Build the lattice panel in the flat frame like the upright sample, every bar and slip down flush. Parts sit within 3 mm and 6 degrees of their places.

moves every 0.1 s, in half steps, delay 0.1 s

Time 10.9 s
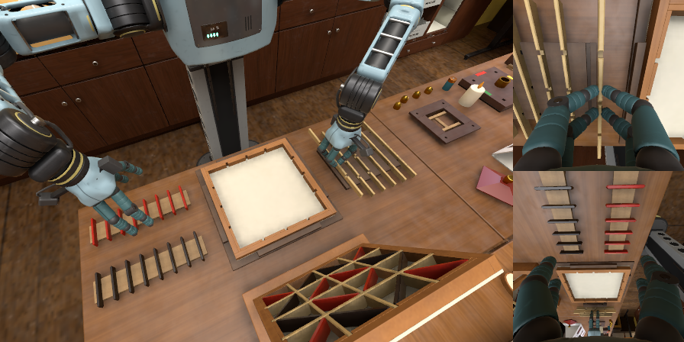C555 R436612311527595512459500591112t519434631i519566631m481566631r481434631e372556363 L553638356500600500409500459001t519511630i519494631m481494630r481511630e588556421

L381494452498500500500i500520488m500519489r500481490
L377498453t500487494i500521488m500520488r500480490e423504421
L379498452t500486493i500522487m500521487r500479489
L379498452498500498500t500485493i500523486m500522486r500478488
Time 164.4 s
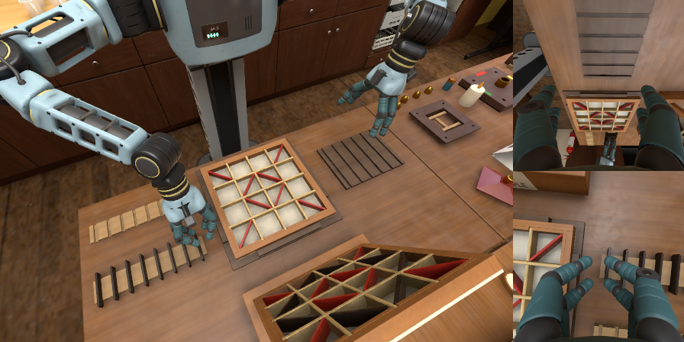C555 R466638299519592467413500451015t519484631i519516631m481515631r481484631e389562349 L569612371473595488542500409112t519566631i519434631m481434631r481566631e599556453

R494526473e520504489
R496514490
hold
hold
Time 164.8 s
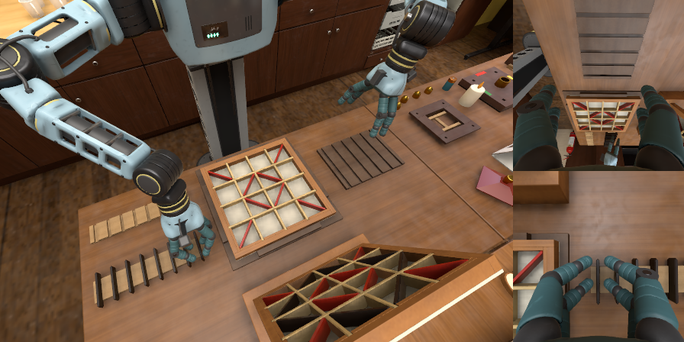C555 R465642294516592465409500459015t519484631i519516631m481515631r481484631e392563347 L569612371473595488541500409112t519566631i519434631m481434631r481566631e599556454

hold
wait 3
R499512504
R499524506
R499530506
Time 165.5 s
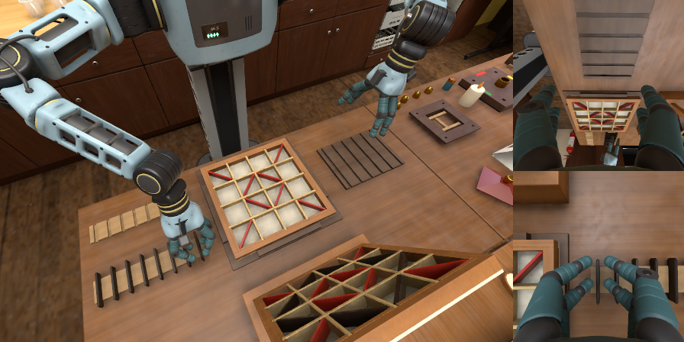C555 R465642294516592465409500459015t519484631i519516631m481515631r481484631e393563347 L569612371473595488541500409112t519566631i519434631m481434631r481566631e599556454

R499524504
R498514502
hold
hold
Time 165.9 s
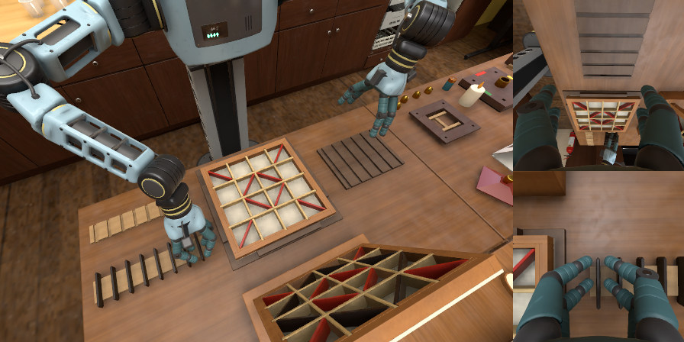C555 R465647295516592465409500458015t519484631i519516631m481515631r481484631e393565346 L569612371473595488541500409112t519566631i519434631m481434631r481566631e599556454

hold
Rt500505500i500495500m500496500r500505500
hold
Rt500505500
Rt500506500i500495500m500496500r500499500
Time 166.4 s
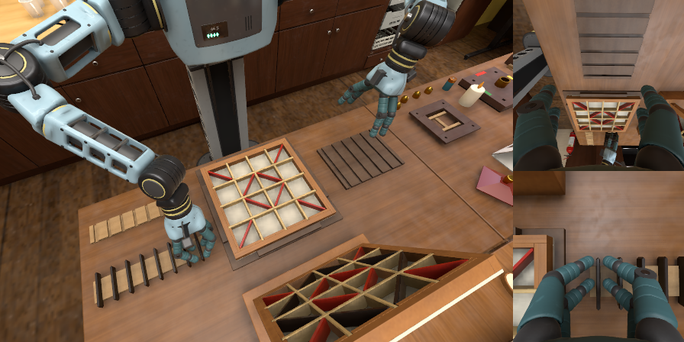C555 R465647295516592465409500458009t519488631i519513631m481513631r481487631e393565346 L569612371473595488541500409112t519566631i519434631m481434631r481566631e599556454

Rt500505500i500495500m500496501r500499500
Rt500506500i500495500
R500496502i500495500m500496500
R500482502t500501500i500498500r500501500
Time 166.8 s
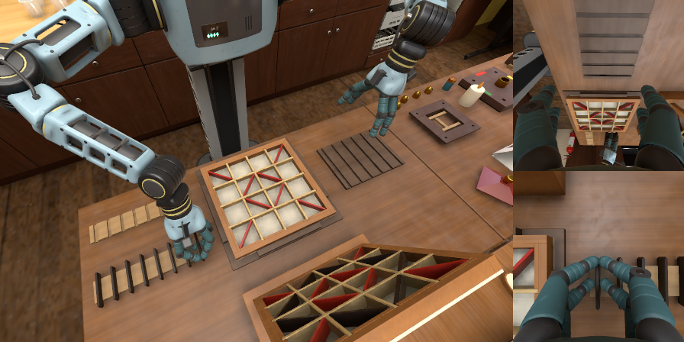C555 R464647295516592465409500459000t519493631i519508631m481509631r481486631e393565346 L569612371473595488541500409112t519566631i519434631m481434631r481566631e599556454

R503464504t500505498i500494498m500494498r500507498
R511446506500506498500i500494497m500495498
R528438512498512498500m500495498r500507498
R558448523498524498500i500494497
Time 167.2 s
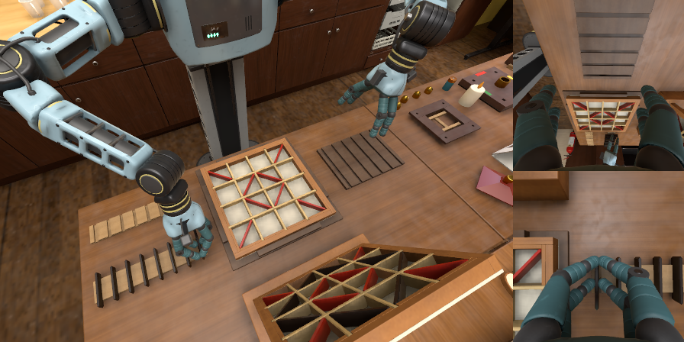C555 R465642295516592464409500459000t519495632i519507632m481507631r481488631e392563347 L569612371473595488541500409112t519566631i519434631m481434631r481566631e599556453

R586466533496534501500e578482469
R608482540496542501500
R614492543496546501500
R616496542496546499500t500504498
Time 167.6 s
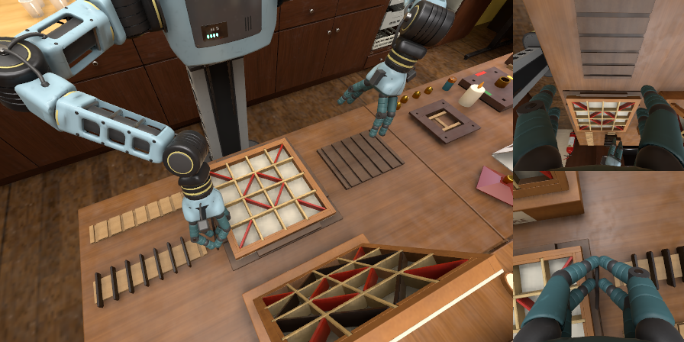C555 R477636299510591461403500476000t519495632i519507631m481507631r481488631e403561343 L569612371473595488542500409112t519566631i519434631m481434631r481566631e599557453

R614498543494546499500t500503498
R614500543494546499500i500495498
R614498543494546499500
R614500543494546499500
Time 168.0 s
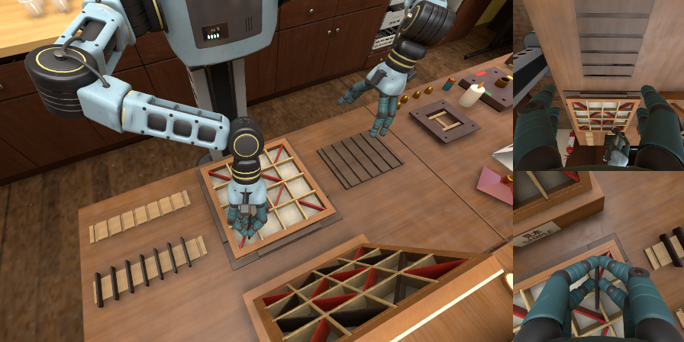C555 R497635306498590457400499503000t519495631i519507631m481507631r481488631e426562340 L569612371473595488541500409112t519566631i519434631m481434631r481566631e599557454

R610502541494544499500
R589512536496536501500
R565518528498526500500
R533516517498514498500t500503499
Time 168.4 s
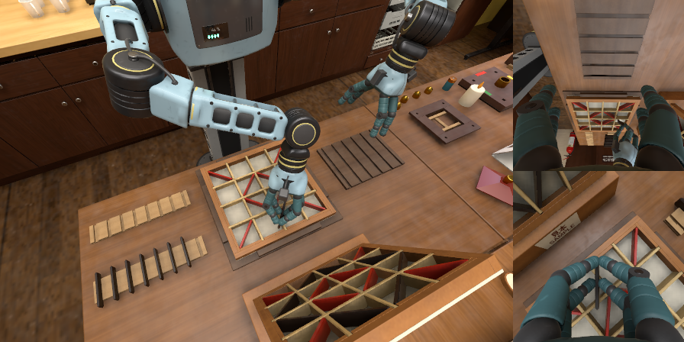C555 R516636313486589456404499529000t519495631i519507631m481507631r481488631e450566345 L569612371473595488541500409112t519566631i519434631m481434631r481566631e599557454

Ri500496498
hold
hold
R498500500t500502498
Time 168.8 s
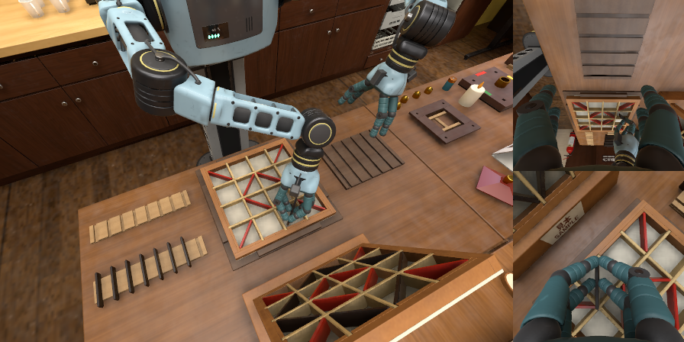C555 R521638315484589457406500535000t519495631i519507631m481507631r481488631e456568348 L569612371473595488541500409112t519566631i519434631m481434631r481566631e599557454

hold
Ri500496498
hold
R496498501
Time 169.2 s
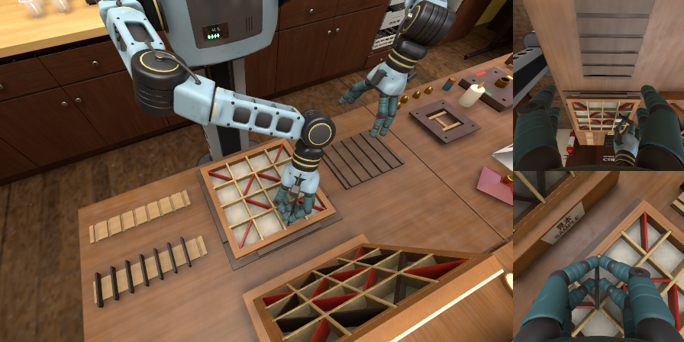C555 R521638314484589456406500535000t519494630i519507631m481507631r481488631e456568348 L569612371473595488542500409112t519566631i519434631m481434631r481566631e599557454

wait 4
R494502501499498494500
R490506504496498488500i500497498
R490506504496498488500t500502499
R492506503
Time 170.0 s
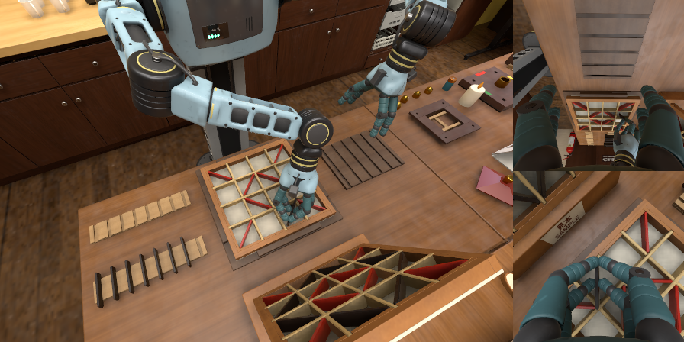C555 R520638314486589456406502535000t519494630i519507631m481507631r481488631e454568347 L569612371473595488541500409112t519566631i519434631m481434631r481566631e599557454

R496508503
R498510502
R498510502
R499506506
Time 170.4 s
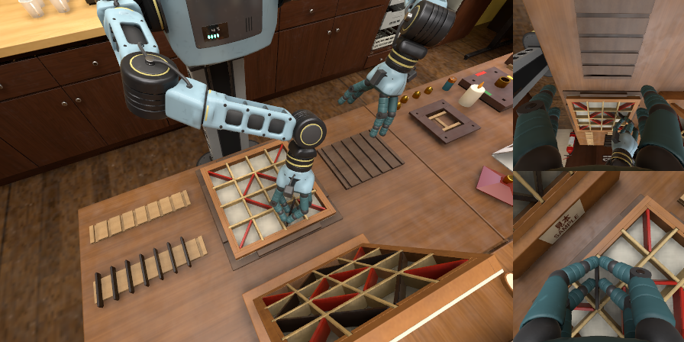C555 R520640315489589455406506534000t519494630i519507630m481507631r481488631e452569346 L569612371473595488541500409112t519566631i519434631m481434631r481566631e599557454

R499504506502500500500i500497499
R499506504504500497500
R498510500506500497500
R496514499506500497500
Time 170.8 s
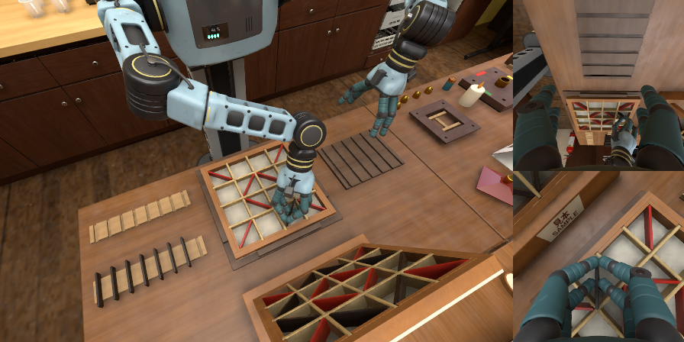C555 R520641315490589455406506534000t519494630i519507630m481507631r481488631e453569346 L569612371473595488541500409112t519566631i519434631m481434631r481566631e599557454

R496514499506500497500
R496512499508500497500
R498512498508500497500
R496512499508500497500
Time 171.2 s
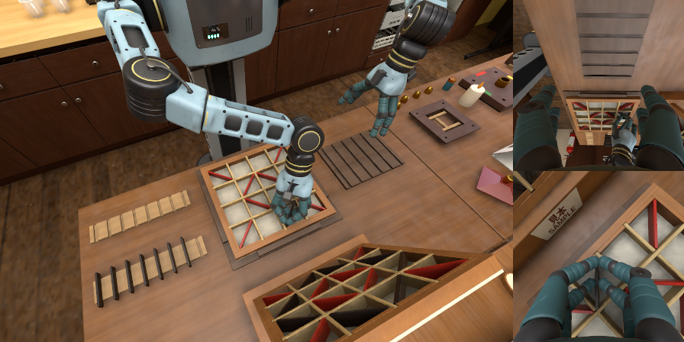C555 R520644315491590458406506534000t519494630i519507630m481507631r481488631e452571346 L569612371473595488541500409112t519566631i519434631m481434631r481566631e599557454

hold
hold
hold
R498502500
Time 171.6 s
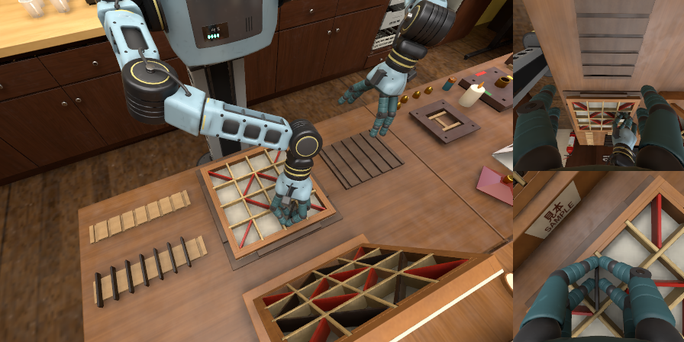C555 R520645315492592462406506534000t519494630i519507630m481507631r481488631e451572346 L569612372473595488541500409112t519566631i519434631m481434631r481566631e599557454

hold
R498500500t500498500i500500499m500499499r500503499
R496498501t500492501i500506501m500504500r500499500
R496486501t500489501i500510501m500508500r500497500
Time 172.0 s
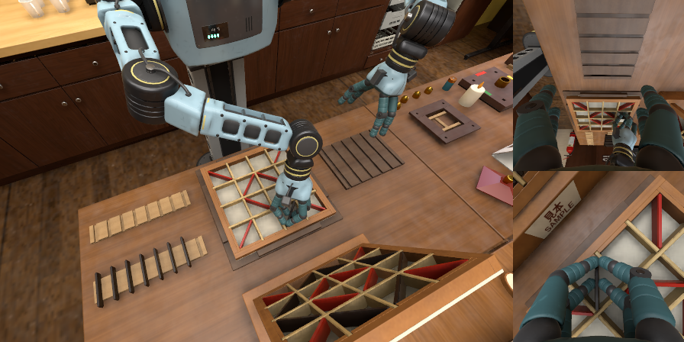C555 R520645315492592462406506534000t519494630i519507630m481507631r481488631e451572346 L569612372473595488541500409112t519566631i519434631m481434631r481566631e599557454

R494472499i500510501m500508500r500496500
R479456495500494500500
R457448487500486502500i500502500m500503500
R423460474500474502500
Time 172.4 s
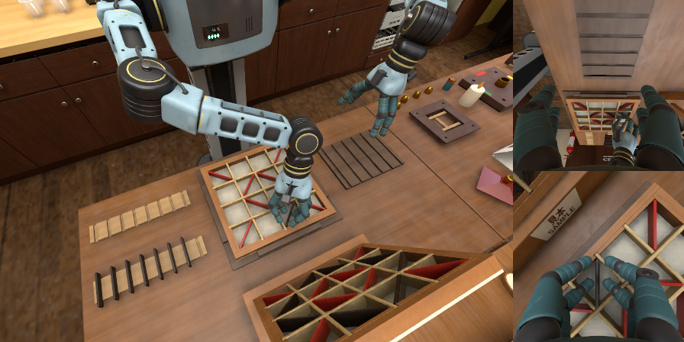C555 R519643315492592462406506534016t519484631i519516631m481514631r481486631e450570345 L569612371473595488541500409112t519566631i519434631m481434631r481566631e599557454

R392476460501464504500t500501500i500499500
R373492455501456504500e366474475
R367496452501454504500
R367500452501454504500t500501500i500499500
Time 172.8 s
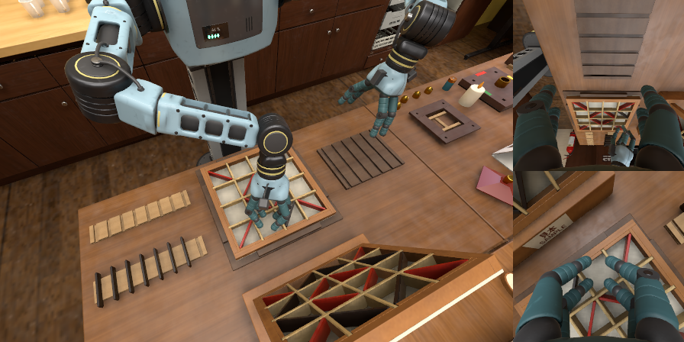C555 R504637309498592461401505515017t519483631i519517631m481516631r481484631e431565340 L569612371473595488541500409112t519566631i519434631m481434631r481566631e599557454

R367500454501454504500
R369500452501454504500
R369500452499454504500
R369504452499454504500
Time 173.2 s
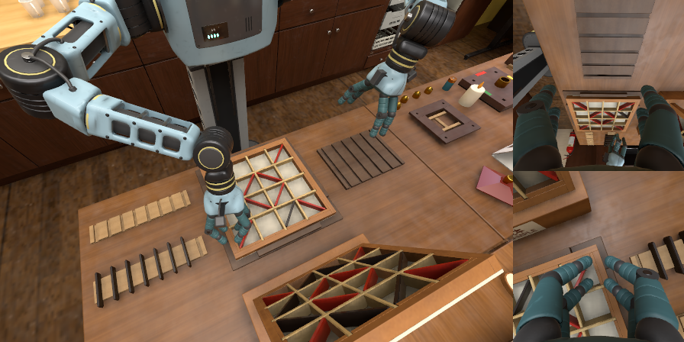C555 R482637300508592462401503488016t519484631i519516631m481516631r481484631e407562342 L569612371473595488541500409112t519566631i519434631m481434631r481566631e599557454

R375508455499456504500e406502543
R401520465499466504500e436502532
R434530478498478502500
R468528491
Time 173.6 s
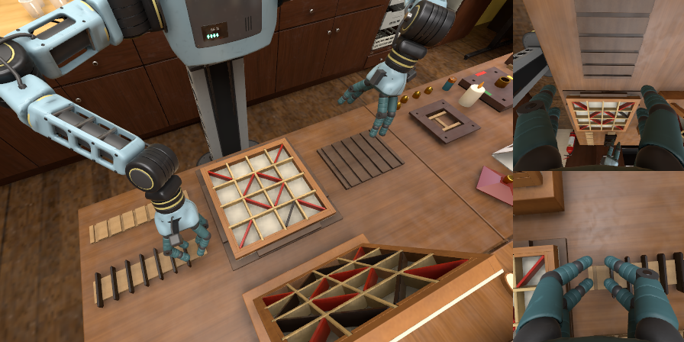C555 R461638293515592464407501463015t519484631i519516631m481516631r481484631e389563349 L569612371473595488541500409112t519566631i519434631m481434631r481566631e599556454

R488516498500496502500
hold
hold
hold
